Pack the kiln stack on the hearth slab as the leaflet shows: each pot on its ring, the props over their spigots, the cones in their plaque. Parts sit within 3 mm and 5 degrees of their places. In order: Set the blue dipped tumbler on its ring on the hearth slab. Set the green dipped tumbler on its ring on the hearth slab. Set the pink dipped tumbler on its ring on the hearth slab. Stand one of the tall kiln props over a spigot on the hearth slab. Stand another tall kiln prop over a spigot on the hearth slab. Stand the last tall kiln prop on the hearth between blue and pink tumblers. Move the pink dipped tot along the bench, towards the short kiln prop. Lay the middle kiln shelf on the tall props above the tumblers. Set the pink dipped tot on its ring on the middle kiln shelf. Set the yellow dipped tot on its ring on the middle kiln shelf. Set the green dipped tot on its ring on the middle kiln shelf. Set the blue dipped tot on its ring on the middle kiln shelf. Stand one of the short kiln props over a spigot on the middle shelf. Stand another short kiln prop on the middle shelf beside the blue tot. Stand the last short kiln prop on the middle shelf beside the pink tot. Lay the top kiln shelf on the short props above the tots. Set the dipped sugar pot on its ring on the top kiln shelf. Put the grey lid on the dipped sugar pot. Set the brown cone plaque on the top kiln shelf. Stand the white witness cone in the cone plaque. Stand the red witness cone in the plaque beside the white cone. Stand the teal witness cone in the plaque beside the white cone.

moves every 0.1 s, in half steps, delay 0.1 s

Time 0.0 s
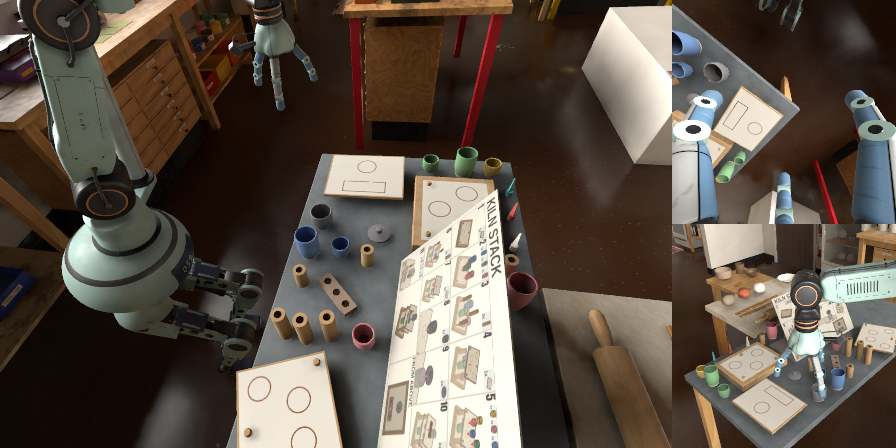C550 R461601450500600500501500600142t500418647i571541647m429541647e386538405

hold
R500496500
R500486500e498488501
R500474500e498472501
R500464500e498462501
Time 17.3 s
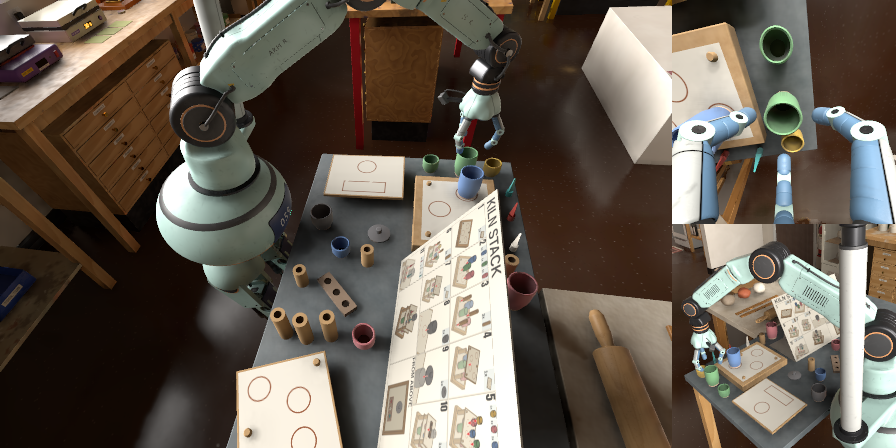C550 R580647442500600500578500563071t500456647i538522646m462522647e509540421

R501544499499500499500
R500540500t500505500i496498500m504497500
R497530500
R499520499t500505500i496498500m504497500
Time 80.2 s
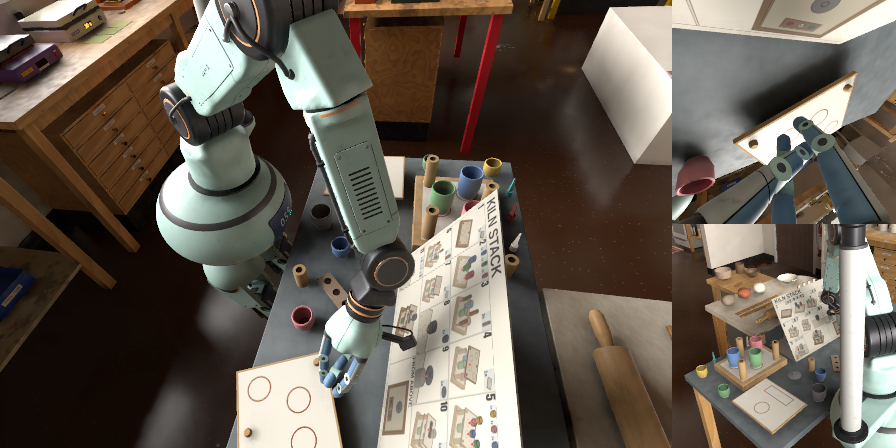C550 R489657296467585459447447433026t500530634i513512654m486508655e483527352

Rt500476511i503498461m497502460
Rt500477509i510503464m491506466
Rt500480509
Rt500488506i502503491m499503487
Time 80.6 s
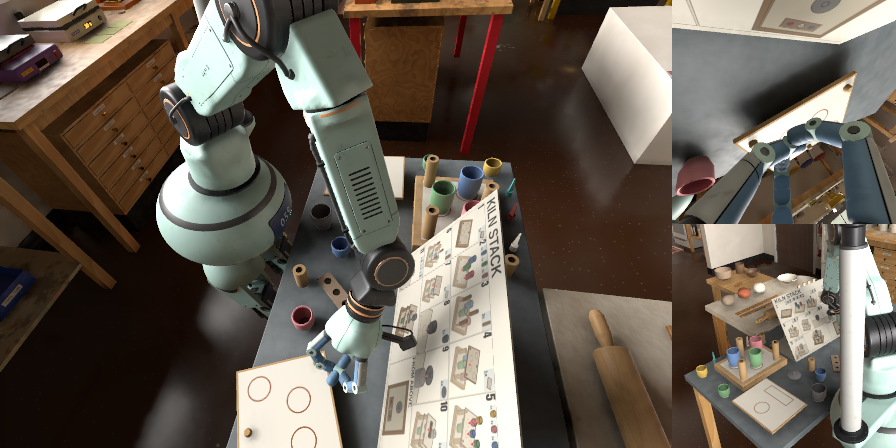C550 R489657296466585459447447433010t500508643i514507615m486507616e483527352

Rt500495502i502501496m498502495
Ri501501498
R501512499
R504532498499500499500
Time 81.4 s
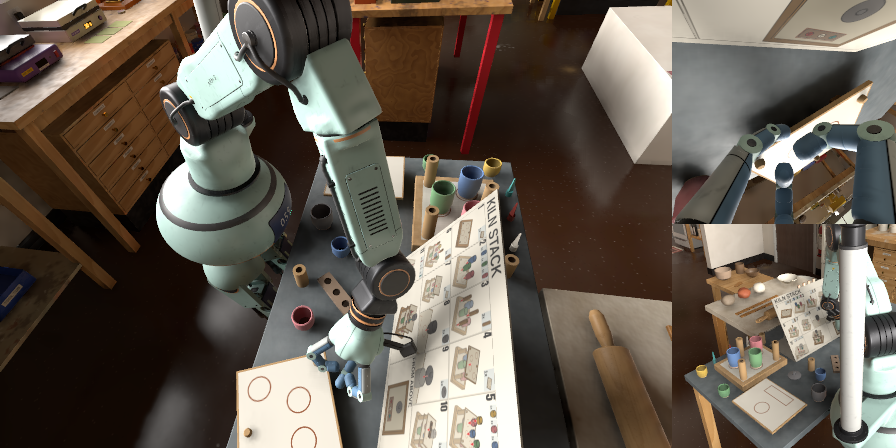C550 R490667295467585459447447434009t500500647i517510608m484509608e488536348

R489514497496498502500
R477506495492498506500
R473502494483500512500
R473502494476500519500
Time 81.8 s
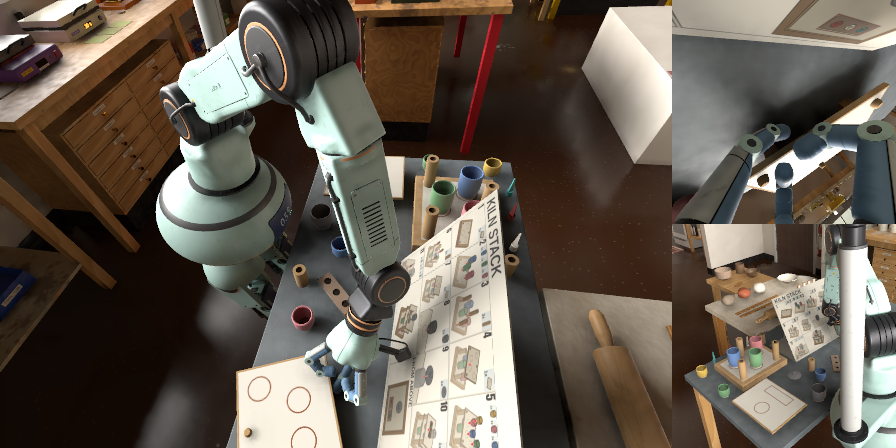C550 R486670294464582455449442436009t500500647i517510608m484509608e489539347

R476504494474500522500
R479504494475500520500
R480502495478500518500
R480502495482500513500
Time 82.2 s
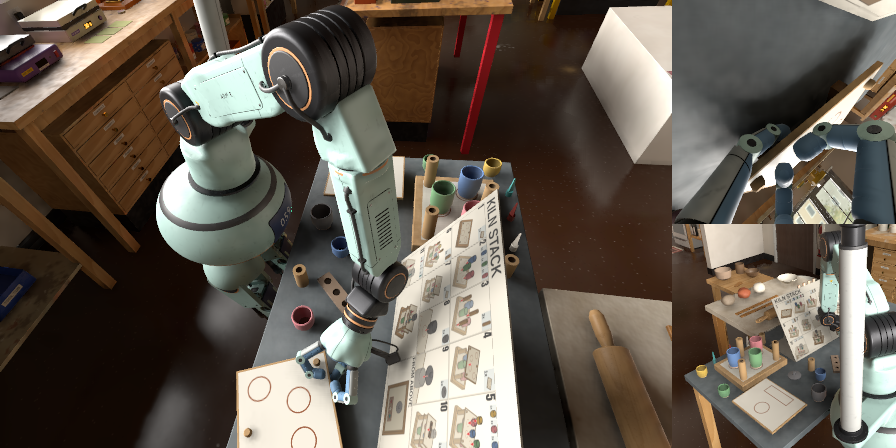C550 R481670293453566441459425448009t500500647i517510608m484510608e495547348

R484500496485500510500
R490498499489500509500
R496494499492500506500
R497490500490500507500
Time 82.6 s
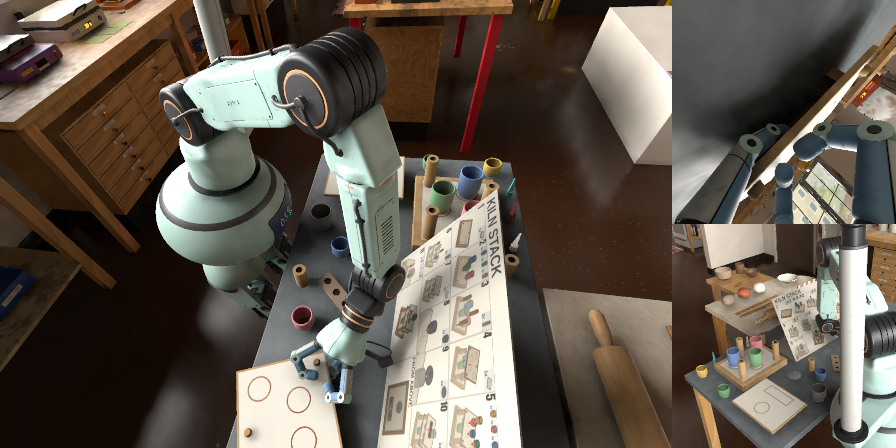C550 R478670292449556435465417456009t500500647i517510608m484509608e497550348

R499486501490500510500
R500484500488500510500t500502499
R500482500488500510500t500504498
R499480501486500512500t500505497
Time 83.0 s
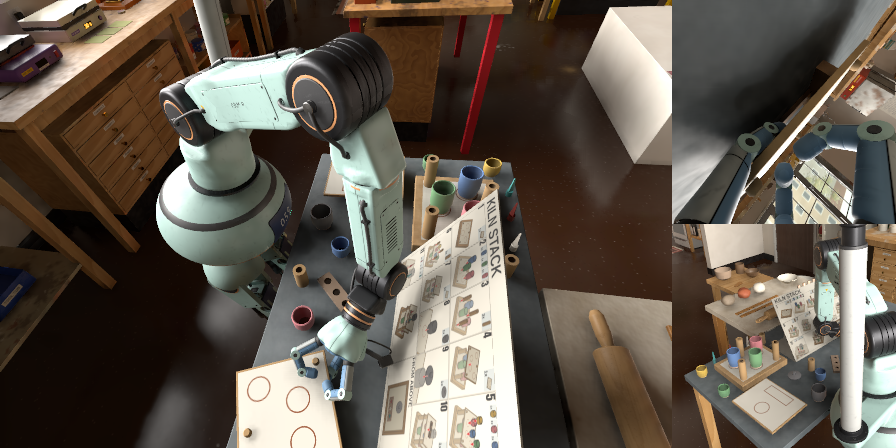C550 R478667292445547431470412463012t500496649i517510608m484510608e499553349

R499480501486500512500t500506497
R501480501488500510500t500506497
R501478501489500509500t500507496
R501476501492500506500t500509495
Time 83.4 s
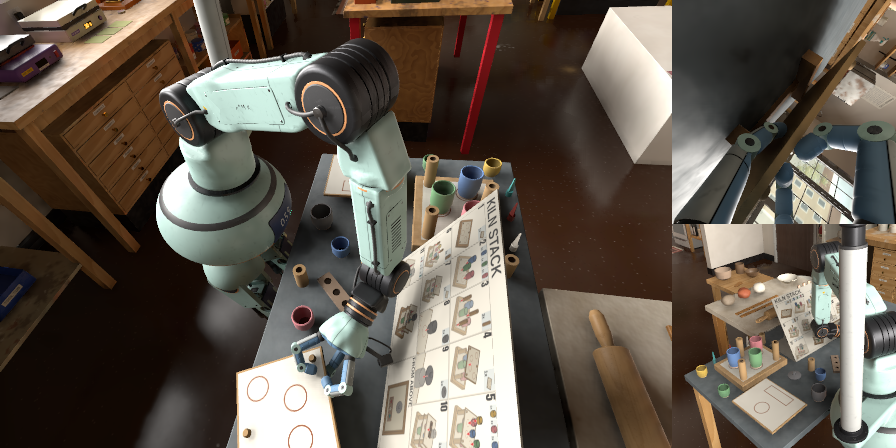C550 R477662292442536427477407472013t500495649i516511609m484510608e501555351

R500480500494500503500i500498499
R500486500497500503500t500512494i500497499
R500492500
Rt500514493i500496498
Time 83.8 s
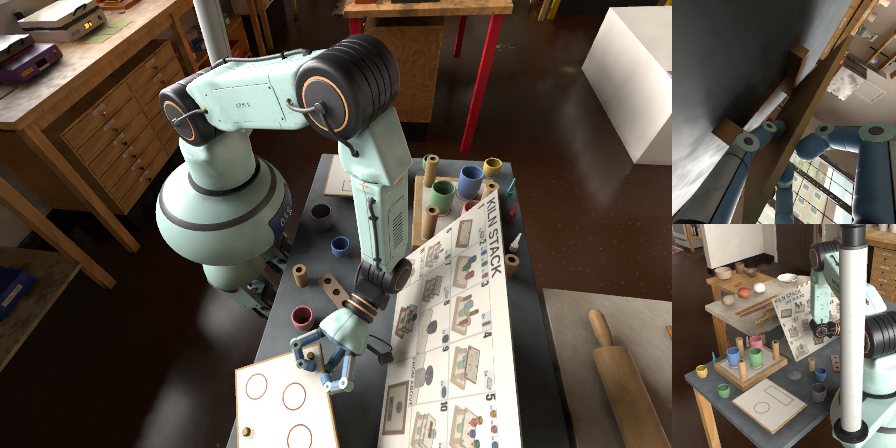C550 R477659292441533426479406474015t500493650i517512609m484510608e501553351

Rt500515492
Rt500516491i499496498
Rt500517490i499496498
Rt500518490i499496497
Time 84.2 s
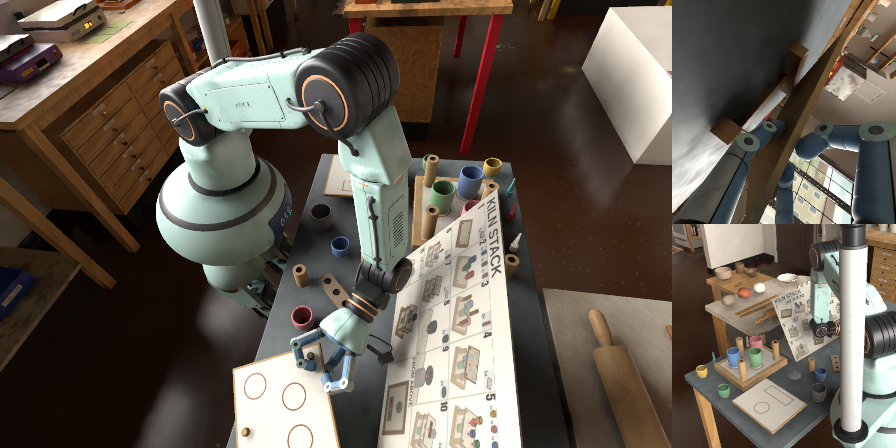C550 R477659292441534426479406474015t500493650i517511609m484510608e500553351

Rt500518489
Rt500519489i499496498m499498499
Rt500520488i499496498
Rt500521487
